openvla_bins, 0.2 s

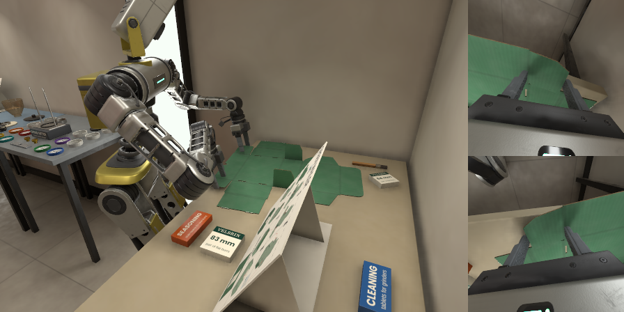R -56 90 1030, 29 86 42, 30 -50 82, 70. L 52 -46 1298, 24 93 27, 37 -35 86, 71. Base. Camera 548, -4 -90 -43

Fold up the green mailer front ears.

128 126 127 127 142 118 161 128 126 126 119 127 115 162 128 128 128
